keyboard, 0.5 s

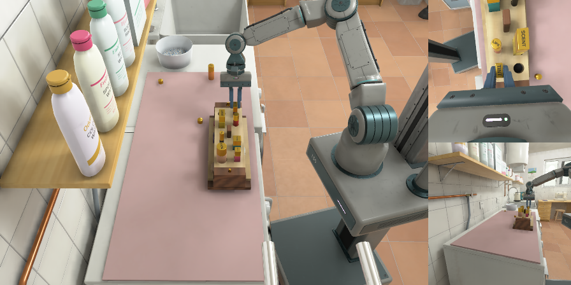R 72 897 985, 0 90 -43, -100 1 2, 15. Base. Camera 1038, -1 75 66, 100 1 0

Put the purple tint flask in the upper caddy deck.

> d3 w2 q1 x5
